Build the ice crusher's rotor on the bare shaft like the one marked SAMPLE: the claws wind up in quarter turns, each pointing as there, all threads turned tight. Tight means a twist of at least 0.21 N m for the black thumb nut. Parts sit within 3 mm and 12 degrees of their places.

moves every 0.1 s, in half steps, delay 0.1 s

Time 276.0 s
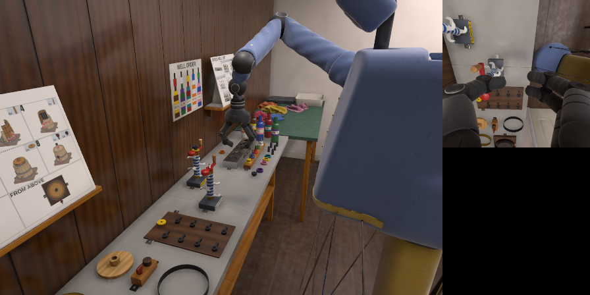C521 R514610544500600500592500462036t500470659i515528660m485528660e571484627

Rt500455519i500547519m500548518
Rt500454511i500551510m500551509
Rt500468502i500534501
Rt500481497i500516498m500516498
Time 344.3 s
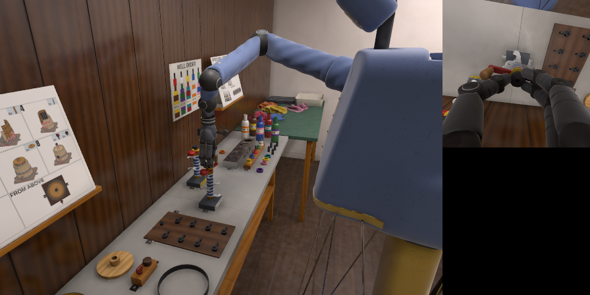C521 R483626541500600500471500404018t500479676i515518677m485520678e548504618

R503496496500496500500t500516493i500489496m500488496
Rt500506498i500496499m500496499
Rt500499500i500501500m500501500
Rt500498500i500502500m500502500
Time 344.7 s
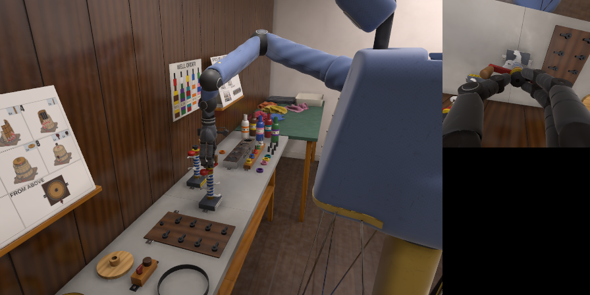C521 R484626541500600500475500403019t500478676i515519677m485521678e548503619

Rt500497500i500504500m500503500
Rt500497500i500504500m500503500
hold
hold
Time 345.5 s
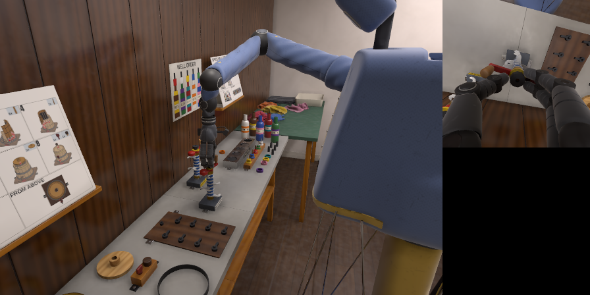C521 R484626541499600500483500401029t500473677i515524677m485526679e549502619

R501488497498418510500i500501500
R500494500495418509500e527496520
R500498500495418509500
R499498498494416507500e528498522
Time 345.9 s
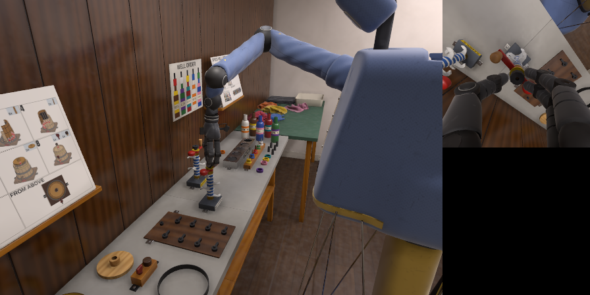C521 R484624541493600497540500408030t500473677i515525678m485526679e554499622

R499498498494416507500
R497498499492418506500e522502518
R497504499491418504500
R497508499491418504500
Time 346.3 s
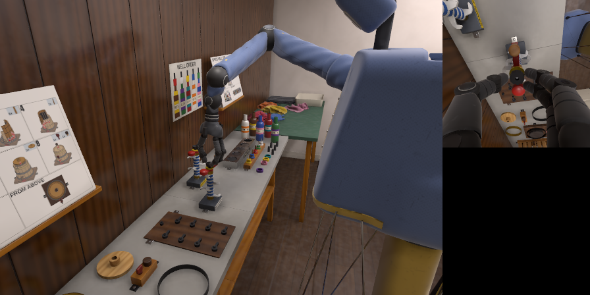C521 R483624541493599488585500447030t500473677i515526678m485526679e558498625

R496510497490424502500e501504502
R499504498494450501500
R499498498
hold
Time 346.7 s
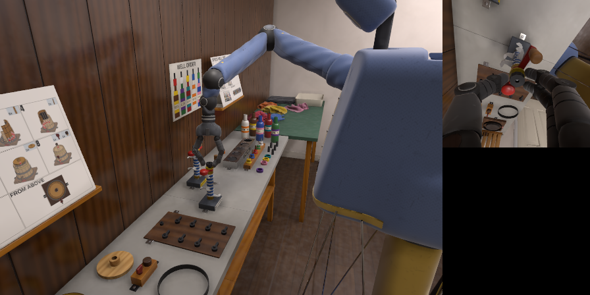C521 R482626541499598479600500495030t500473677i515526678m485526679e559498625

hold
hold
hold
hold
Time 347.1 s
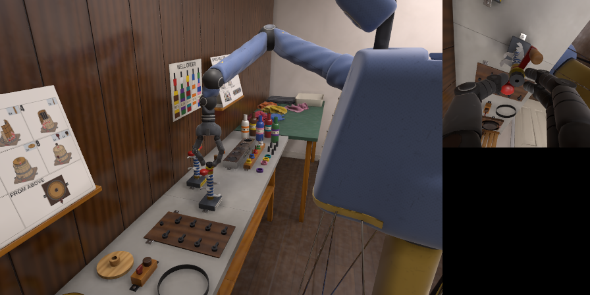C521 R483626541500598479600500496030t500473677i515526678m485526679e559498625

Rt500505500i500495500m500494499
hold
Rt500505500i500495500m500494500
R501498497500504500500t500500499i500495500m500500499
R501498497500512500500t500499500i500495500
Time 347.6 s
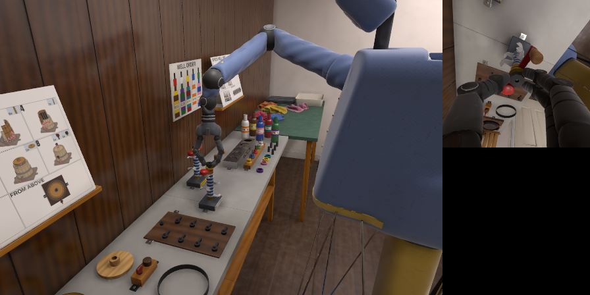C521 R483626541499598479600500496023t500476677i515521678m485523679e559498625

R503498496500522500500i500495500m500500499
R502498495501526502500t500505499i500498499m500495499
R500498491501524502500t500514495i500492496m500488497
R498498487500516500500t500519493i500489495m500486496
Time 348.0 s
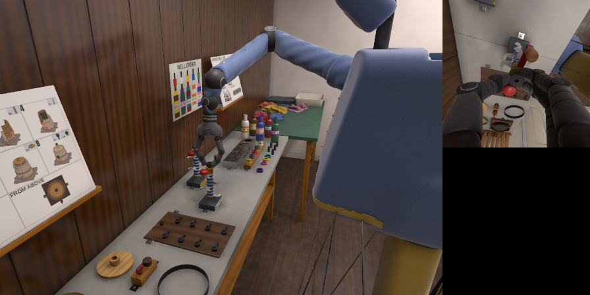C521 R483626541496598480598500481021t500476677i515518678m485522678e560500627

R497498484500508500500t500519492i500486494m500485495
R498496481500504500500t500521491i500485494m500485494
R497496479500504500500t500522491i500484494m500484494
R496496478m500484494
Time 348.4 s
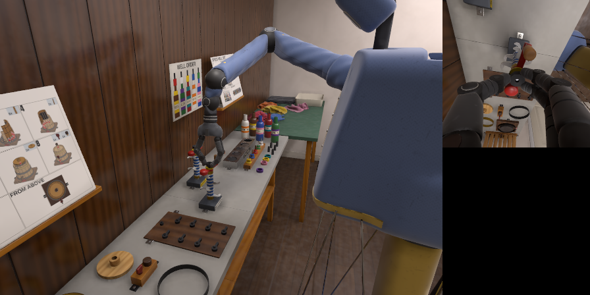C521 R483626541495598481597500475018t500478676i515517677m485520677e560500627

R495496476498502501500
R494496474498504501500
hold
R494496474496508502500
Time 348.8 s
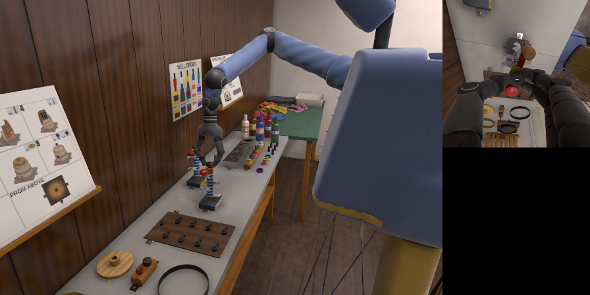C521 R483626541495598481596500474018t500478676i515518677m485520677e559500626

R494496474496512502500
R494496474496514502500
R493496472496514502500
R492496473496512502500
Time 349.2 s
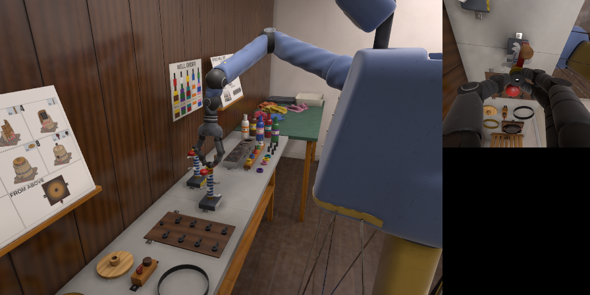C521 R483626541494598482595500468018t500478676i515518677m485520677e559501627

hold
hold
R492496473496508502500
R492496473496512502500
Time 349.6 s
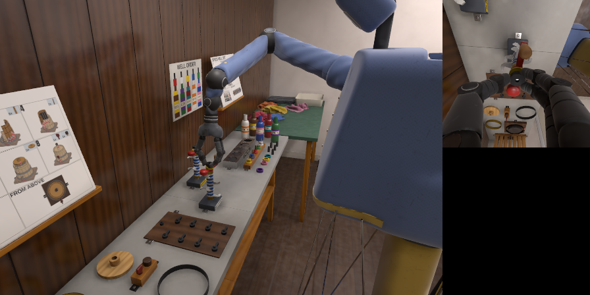C521 R483626541494598482594500465018t500478676i515518677m485520677e559501627

R491496471497514504500
R489496472497514504500e497506499
R488496470496516502500
R488498470496516502500
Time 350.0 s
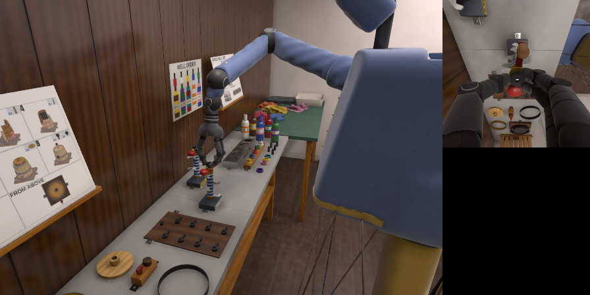C521 R483626541492598483591500458018t500478676i515518677m485520677e559501627

hold
hold
hold
R486496471496510502500
R486496471496514502500
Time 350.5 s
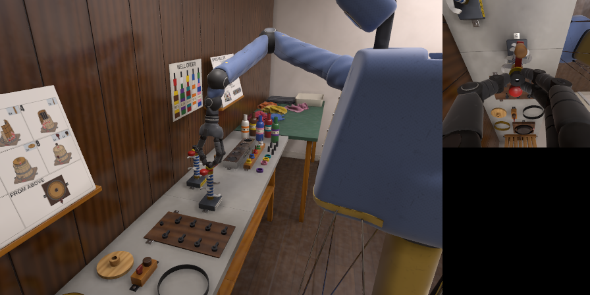C521 R483626541492598483589500454018t500478676i515518677m485520677e559501627

R486496471497516504500
R485496469495516504500
R484498470495516504500
R484498470496514502500
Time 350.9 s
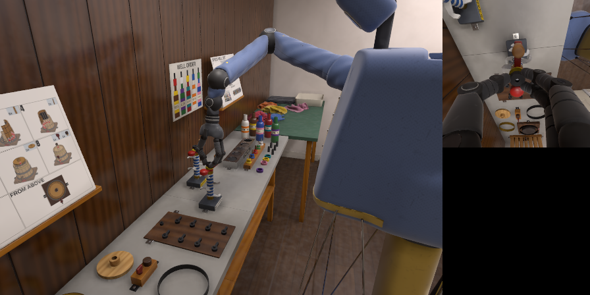C521 R483626541490598484585500448018t500478676i515518677m485520677e559501627

R484496470496512502500
hold
R484496470495506504500
hold
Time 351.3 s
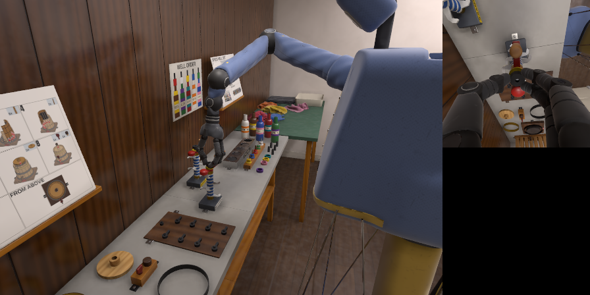C521 R483626541490598485583499444018t500478676i515518677m485520677e559502627

hold
R482496471497510504500
R481496469497514504500
R481496469495516504500
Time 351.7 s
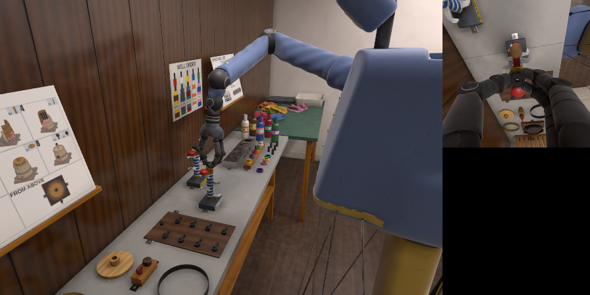C521 R483626541490598485582500443018t500478676i515518677m485520677e559502627

R479496470495516504500
R481498474497514504500
Rt500517492i500475491m500496499
Rt500513494m500497500
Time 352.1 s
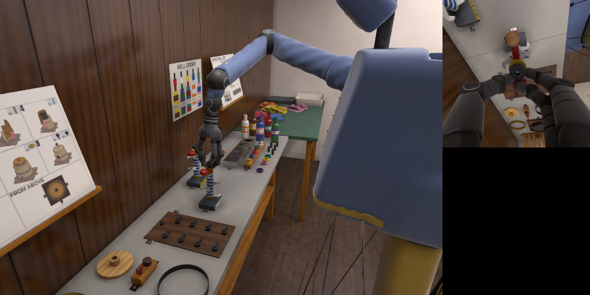C521 R480626536487598484578500437003t500488673i515522679m485506672e557503626

Rt500508497i500480493m500496500
Ri500480493
Rt500509496i500479492m500495498
Rt500510496i500478492m500494498
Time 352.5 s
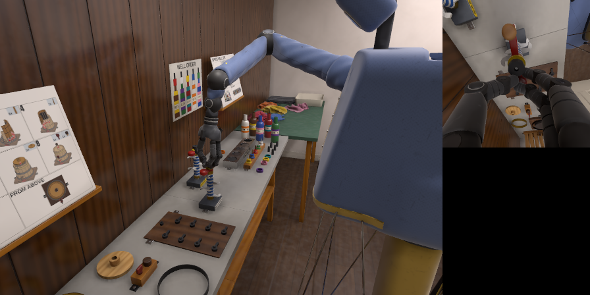C521 R480626535486598484576500435000t500494671i515519678m485505673e558504627

R503498505502496499500
R503500501502494499500i500477491
R504500498502492499500
R503500496502492499500t500510495i500478492m500494498
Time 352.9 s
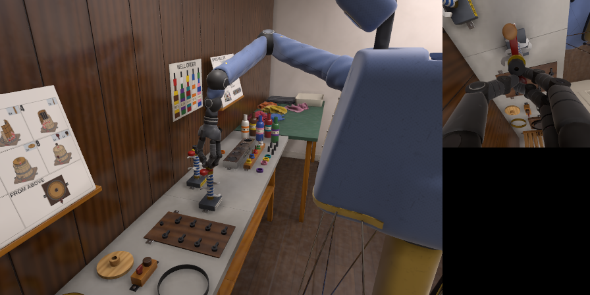C521 R480626535487598483577500436000t500494672i515518679m485505673e558504627

Rt500503498i500485494m500500501
R502498499501496502500t500489503i500499498m500512503
R501498502t500479505i500509500m500518504
Rt500478505i500510500m500519504
